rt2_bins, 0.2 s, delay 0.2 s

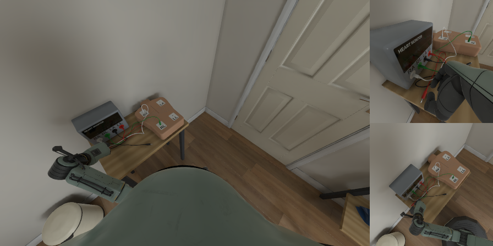R 415 497 58, 21 47 -86, 74 -65 -18, 4, tips 22 40 128, 24 74 130, 8 52 90, -14 49 79. Base. Camera 103 -2 749, 60 -2 -80, -3 -100 0

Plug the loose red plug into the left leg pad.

0 128 130 124 129 127 129 247 128 128 128 128 128 128 128 128 128 128 128 128 128 128 128
